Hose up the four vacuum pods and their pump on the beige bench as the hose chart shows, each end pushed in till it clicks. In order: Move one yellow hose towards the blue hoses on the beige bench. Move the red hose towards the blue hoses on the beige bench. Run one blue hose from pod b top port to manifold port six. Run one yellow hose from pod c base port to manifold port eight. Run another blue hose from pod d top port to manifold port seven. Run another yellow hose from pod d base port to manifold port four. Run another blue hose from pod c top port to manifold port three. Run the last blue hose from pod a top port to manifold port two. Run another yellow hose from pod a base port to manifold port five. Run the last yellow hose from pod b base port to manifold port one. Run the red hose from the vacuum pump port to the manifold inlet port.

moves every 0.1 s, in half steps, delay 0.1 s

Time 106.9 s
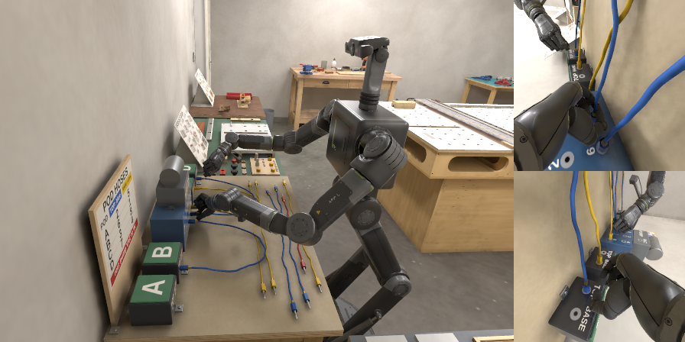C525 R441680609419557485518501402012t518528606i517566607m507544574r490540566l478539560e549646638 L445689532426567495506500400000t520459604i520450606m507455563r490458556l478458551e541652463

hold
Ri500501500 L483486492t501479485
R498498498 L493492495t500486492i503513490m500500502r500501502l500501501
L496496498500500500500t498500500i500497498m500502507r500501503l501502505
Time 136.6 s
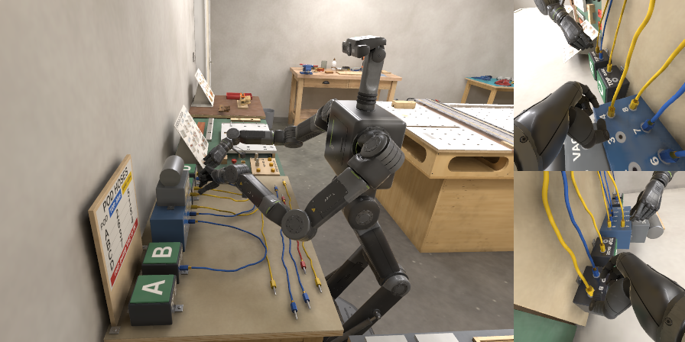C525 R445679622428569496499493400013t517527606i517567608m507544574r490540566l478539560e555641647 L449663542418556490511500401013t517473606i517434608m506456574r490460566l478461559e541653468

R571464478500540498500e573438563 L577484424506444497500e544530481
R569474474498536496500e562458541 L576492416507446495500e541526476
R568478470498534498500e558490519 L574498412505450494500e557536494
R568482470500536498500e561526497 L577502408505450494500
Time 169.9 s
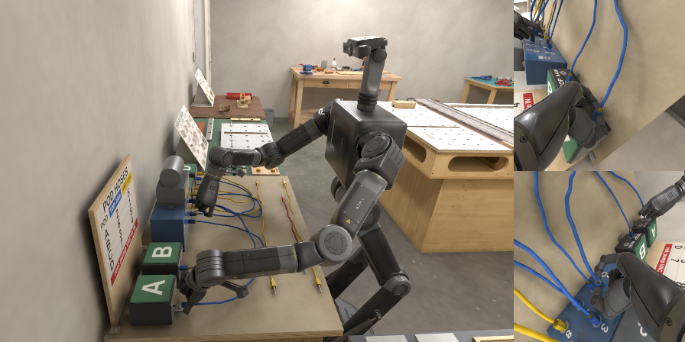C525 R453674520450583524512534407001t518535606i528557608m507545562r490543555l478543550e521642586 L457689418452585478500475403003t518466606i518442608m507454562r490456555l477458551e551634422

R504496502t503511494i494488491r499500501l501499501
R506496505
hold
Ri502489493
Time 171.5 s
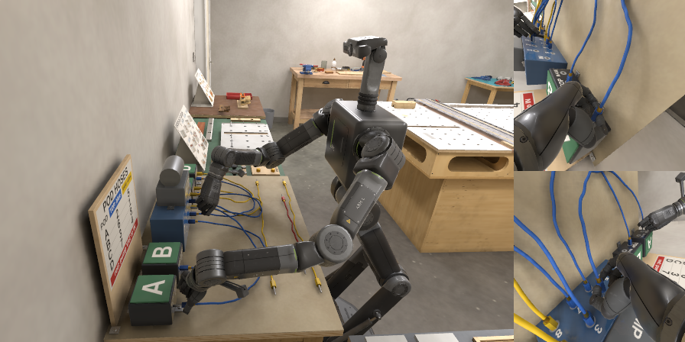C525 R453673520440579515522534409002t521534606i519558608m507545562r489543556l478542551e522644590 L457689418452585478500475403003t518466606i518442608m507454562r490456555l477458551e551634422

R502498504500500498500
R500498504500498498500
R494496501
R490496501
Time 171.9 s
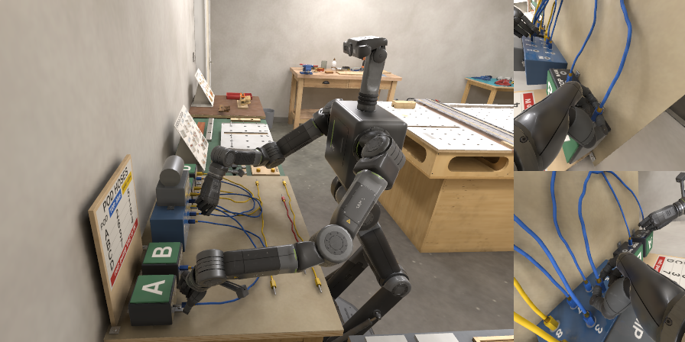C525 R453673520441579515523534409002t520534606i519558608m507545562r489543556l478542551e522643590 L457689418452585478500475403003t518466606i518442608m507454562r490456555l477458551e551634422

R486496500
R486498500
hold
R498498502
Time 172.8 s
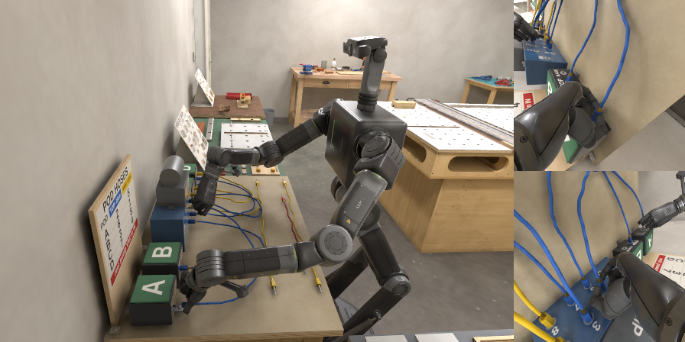C525 R449673520441579515524534409002t520534606i519558608m507545562r489543556l478542551e521642589 L457689418452585478500475403003t518466606i518442608m507454562r490456555l477458551e551634422

R482498502498498502500 L482496502499502508500
R484498502499498508500 L482496502498504518500t501489495i502512492l501500500
R489496505498496516500t499513494i503486491 L488494503497506526500t501487494i503514491m500501500
R496496504497496524500t499516493i504484489 L498494502497506530500t501484492i503516489
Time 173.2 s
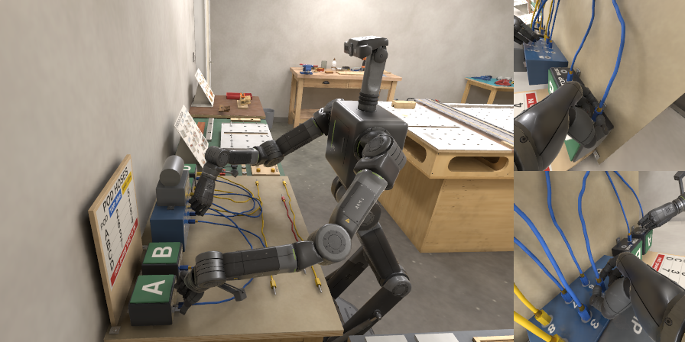C525 R447673520438578513524534409002t521534606i519558608m507545562r489543556l478542551e520641588 L454689418446581478500474403003t519466605i518442607m507454562r490456555l478458551e550634424

R502494504497494530500t499518491i504482487 L502490502496506536500t501482491i504518488
R504492502496492532500t500520489i505480485 L504490504497508540500t502480489i504520486
R504492504496492534500t500522487i506478483 L504488504497508540500t502478487i504521484
R504492502496492532500t500523485i506477481 L502486504498508538500
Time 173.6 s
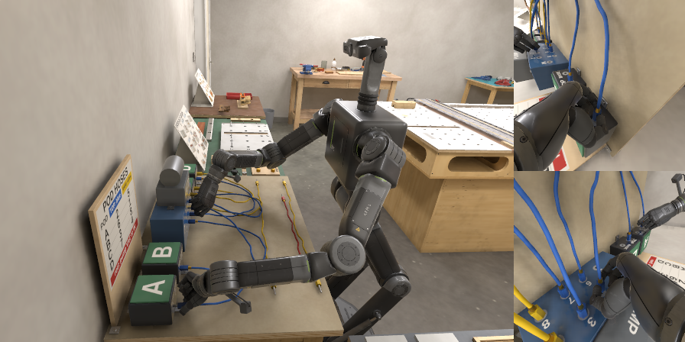C525 R446673519423563508521537410002t521535606i518558608m507545562r489543556l478542551e525646594 L454688418425564481502473404002t519466606i519442607m507455562r490456555l478458551e562641421

R504492504498496522500 L502486504497506526500i505521483
R502490504t499523485
R502490504500500504500 L500486504
hold
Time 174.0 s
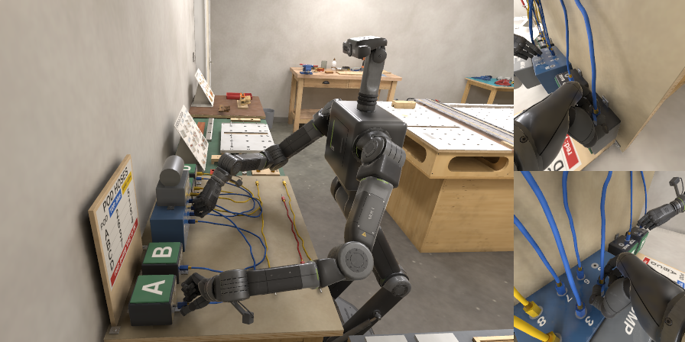C525 R446672519417556506519539410002t521535606i518559608m507545562r489543556l478542551e527648596 L454688418418555482502472404001t520465606i519442607m507455562r490456555l478458551e566644421

hold
R493492505500498502500 L492486503500500500500
R485492506498494500500 L484486502500504500500
R477492507498494500500 L477484503
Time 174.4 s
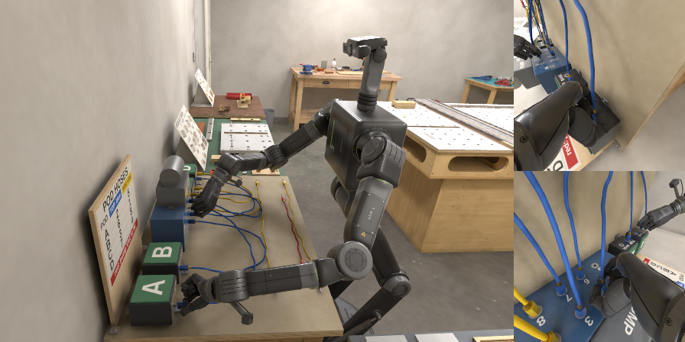C525 R446672519417555505520539410002t522535606i518559608m507545562r489543556l478542551e527648597 L453688417419555483501471404000t520464605i519443607m507455562r490456555l478458551e565644421

R469494509498494500500 L469484505502504500500
R463494508 L463484504i505520486
R459496507500498502500t498523484i505477484 L459482505500502502500
R459496507 L455482507
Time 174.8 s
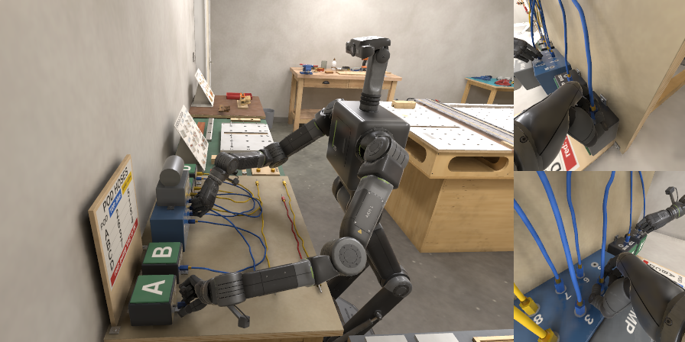C525 R443672519417556502524538411001t523536605i518559607m507545562r489543556l478542551e525646596 L452689417419556486498472404000t521460601i519443606m507455562r490456555l478458551e560642423

R465496508 L457480509t499485494i504519487m500500501
L459480509502498502500
hold
Rt497521487 Lt498482489i504518490
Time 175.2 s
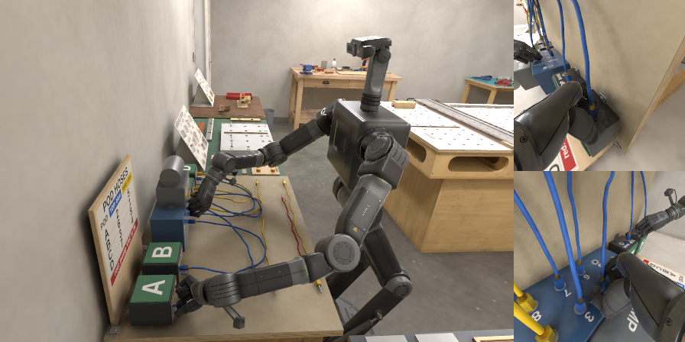C525 R441672519417556501525538411000t524537604i518560607m507545562r489543556l478542551e523645595 L448690417418556486497472404000t524458603i520448604m506455561r490456555l478458551e556641425

R473496509 Lt498482487i504518488
Lt497480486i504519487
L481478506t497480485
R479496508t498510495i503486493 L485482506t497483487i504517488m500500501r500501501l500500501
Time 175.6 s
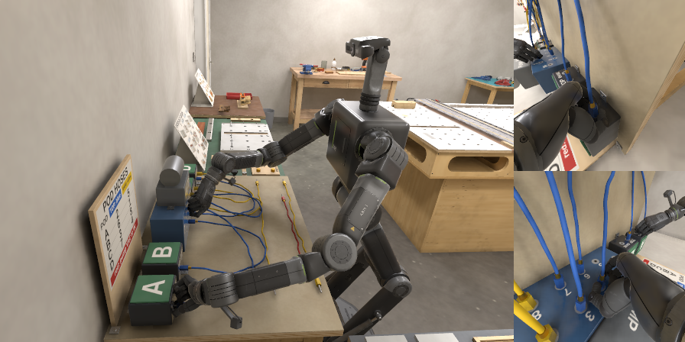C525 R441672519417556501525538411000t525538603i518560607m507545562r489543556l478542551e523645595 L447689417418555486497472404000t525457605i520450606m507455563r490456555l478458551e554641426

R491496507500502500500t499500500i500499500 L491488505t496494495i501505495m500499503r500501502l500500503
R499498508t499499500i498500500 L496492504500500500500t495509501i499490501m500501508r500502505l501502507
R505502507500500498500t498498501i494501500 L498496504t494515503i498485502m500501510r500502506l501502504
Rt500497501i499500499 L500496504t494515504m500501510r500502506l500501503
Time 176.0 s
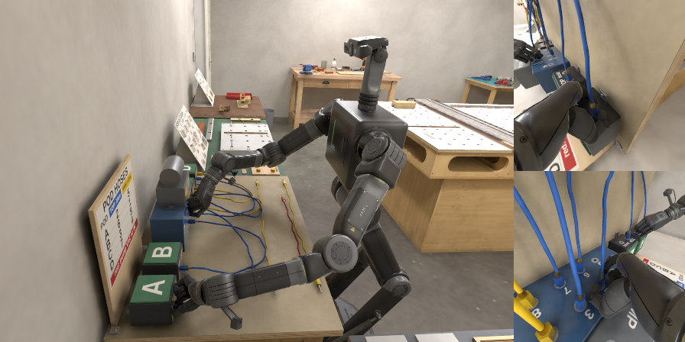C525 R440672519417556501524538411002t525537603i519563609m507545562r489543556l478542551e523645596 L447689417417555487497472404000t524460605i519446605m507455566r490459558l478460555e556642425

R506500503t500497501i499501499 Lt493514503i498489502m499500507r500501505l500500502
Rt500496502i499502499 L498496498t492512502i499493501m499500505r500500505
Rt500497501i499502499 Lt490512501i499498500m500500501r500500503
Rt500498500i500501499 Lt490511501i500501500m500500499r500500502l500500501
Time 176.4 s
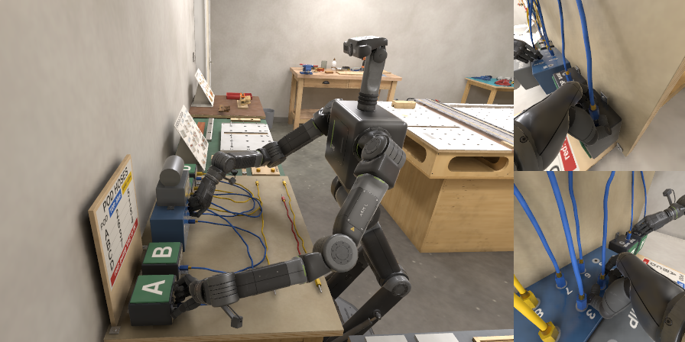C525 R441672520417556501525538411007t525533604i518565608m507545562r489543556l478542551e524645596 L448690418418555487497472404010t522469605i517432608m506456576r490460565l478460558e556642425

R502496500m500500501 L496490496t494502501i500504499m500500497l501501501
Rt496498500m500499505r500499502l500499501 L500488496498498498500t498492498i502511495m500500497r500500497l501500499
Rt495497501m500499506r500498506l501498505 L510488499500496496500t499483494i503517491m500500497l501500498
R502496502t495497502m500500506r501496506 L522494502501492492500t500483493i504516491m500500497
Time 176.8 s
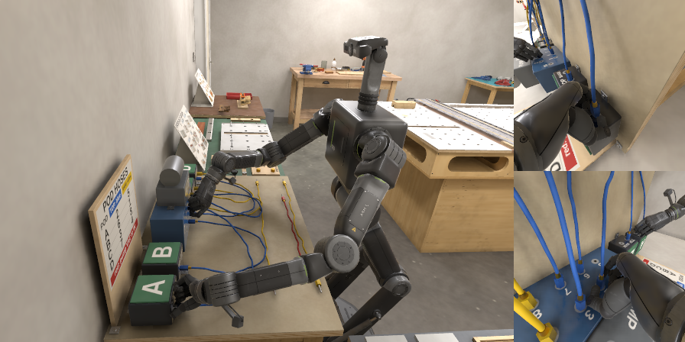C525 R441672519418557501525538411009t523531604i518566607m507544565r490543557l478541551e524645596 L448688417418555485499472404004t520467604i518439605m506456573r490460565l479460558e557642425

Rt496498502m500500506r500498506 L530498505501490488500t498507503i498492504m500500502r500500502l500500502
Rm500500505r500499505l501499503 L536496506501490488500t499510503i497490505r500500502l500500502
Rt497499501 L534494506503490490500t498514504i491485506m500500502
Rl500500502 L530496503503490490500t500505501i496495501m500500501r500500501l500501501e526494481
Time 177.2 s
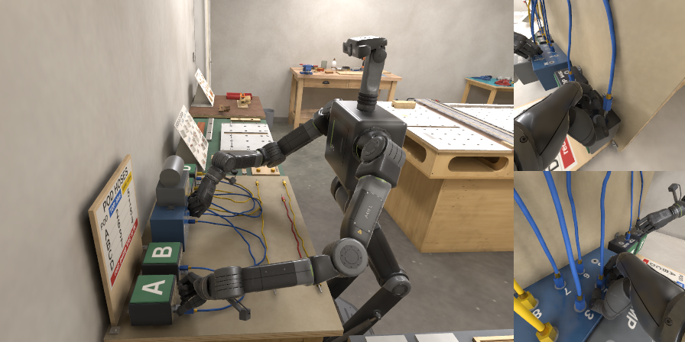C525 R441672520417556501525538411011t518529606i518566607m507544572r490540564l479539557e524645596 L453688418422560481503473404010t517471606i519435608m506456574r490460565l479460559e562642422

Rl500500501 L526498503503490490500t500499500i499501500
Rl500500501 L522496501501492492500i500503499
Rl500500501
hold
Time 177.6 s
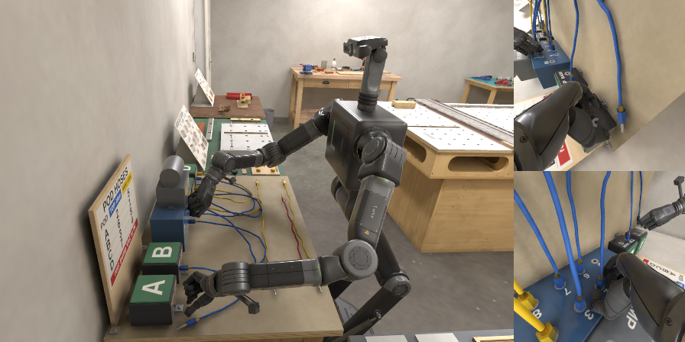C525 R441672519418556501525538411012t518528607i518566607m507544573r490540566l479539558e524645596 L458688417427565477508474404012t517472607i517433608m506456574r490460566l479461559e567642418

Rt500500499 Li500501500
hold
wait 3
Rt500500501 L504496502
hold
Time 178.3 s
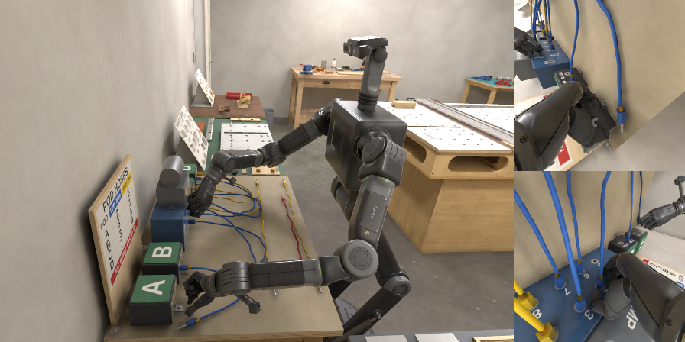C525 R441672519417556501525538411012t518528606i518566607m507544573r490540566l478539559e524645596 L458688417427565477508474404011t517472607i517434608m506456574r490460566l479461559e567642418

hold
hold
Lt500498500i500503500
Lt501496500i501506500
hold
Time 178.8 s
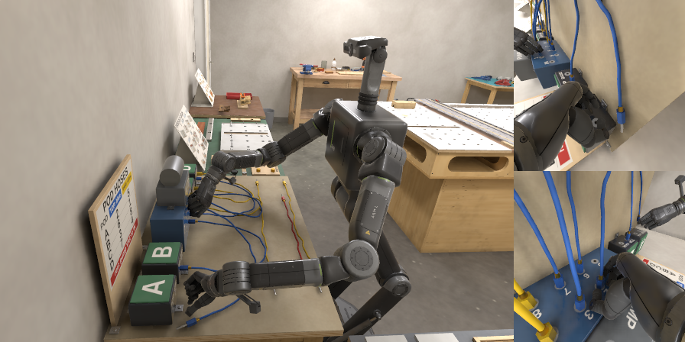C525 R441672519417556501525538411012t518528606i518566607m507544573r490540566l478539559e524645596 L458688417427565477508474404010t517471607i517435608m506456574r490460566l479461559e567642418

Lt500497500i501506500
Lt500498500i501506500
Lt500498500i501506500
Lt500498500i500506500
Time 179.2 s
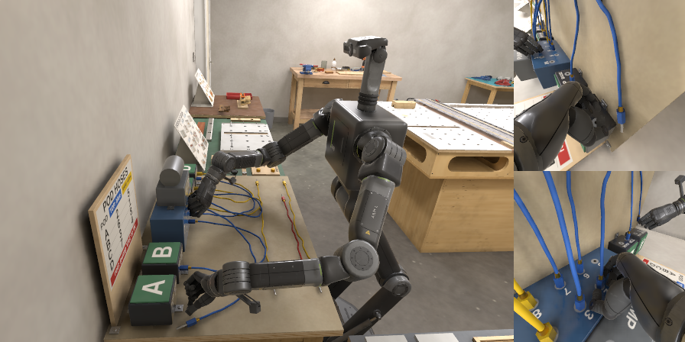C525 R441672519417556501525538411012t518528606i518566607m507544573r490540566l478539559e524645596 L458688417427565477508474404002t518467607i519443609m506456574r490460566l479461559e567641418

Lt500497499i500505499
Lt500497499
Lt500496500
L500496502
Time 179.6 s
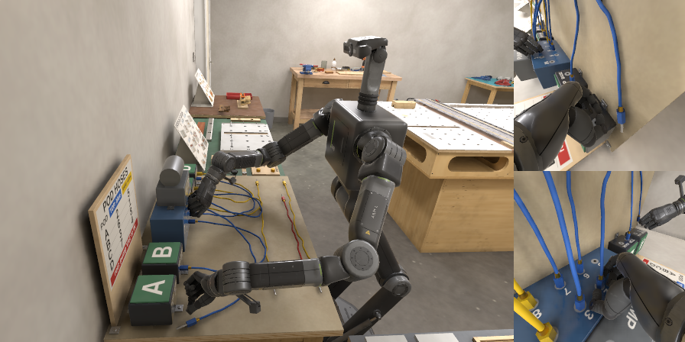C525 R441672519417556501525538411012t518528606i518566607m507544573r490540566l478539559e524645596 L458688417427565477508474404000t518463606i519448608m506456574r490460566l479461559e567641418

L498494502t500496500i500501500
L494492501t500496500
L490492503t500495500
Rt500500499 L486494502t501495496i502507496m500500499r500500499l500500499
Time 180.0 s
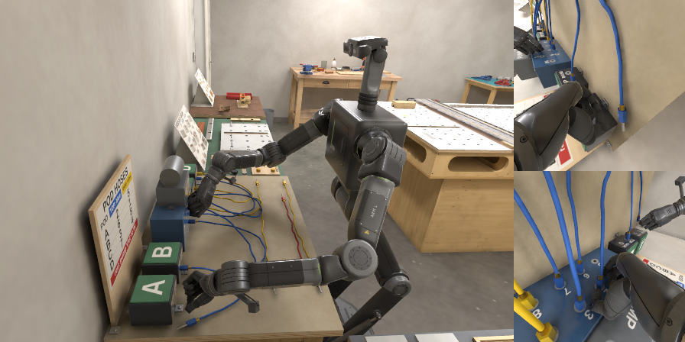C525 R441672519417556501525538411012t518528606i518566607m507544573r490540566l478539559e524645596 L457687417427565477508474404000t518460607i519448609m506456574r490460566l479461559e566641418

L482494502t500498498i501504498m500500497r500500497l501500497
L482494502
L482494502m500500497r500500497l501499497
L484496502m500500497r500499498
